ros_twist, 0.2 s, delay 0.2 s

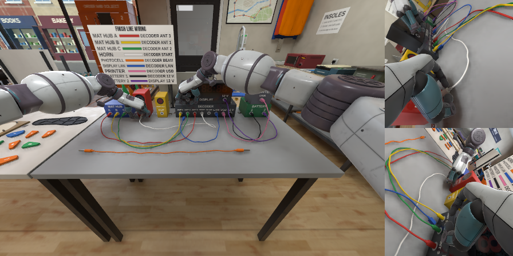R 963 27 112, 30 2 -95, 3 100 3, 7, tips 25 39 133, 26 78 135, 9 55 92. L 956 313 22, 30 0 -95, -13 99 -4, 7, tips 24 -39 133, 26 -78 135, 9 -54 92. Base. Head 0 33. Camera 267 0 397, 84 0 -55, 0 -100 0

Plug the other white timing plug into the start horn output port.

right_twist: {linear: {x: 0.000, y: 0.000, z: 0.000}, angular: {x: 0.00, y: 0.00, z: 0.00}}
right_gripper: {position: 0.000}
right_thumb: {thumb_x: 0.001, thumb_y: 0.005, thumb_z: 0.002}
right_index: {index_x: 0.007, index_y: -0.015, index_z: 0.001}
right_middle: {middle_x: 0.000, middle_y: 0.000, middle_z: 0.000}
left_twist: {linear: {x: -0.002, y: 0.000, z: 0.000}, angular: {x: 0.02, y: 0.00, z: 0.00}}
left_gripper: {position: 0.001}
left_thumb: {thumb_x: 0.000, thumb_y: 0.000, thumb_z: 0.000}
left_index: {index_x: 0.006, index_y: 0.015, index_z: 0.001}
left_middle: {middle_x: 0.000, middle_y: 0.000, middle_z: 0.000}
cmd_vel: {linear: {x: 0.000, y: 0.000}, angular: {z: 0.00}}
head: {pan: 0.00, tilt: 0.00}
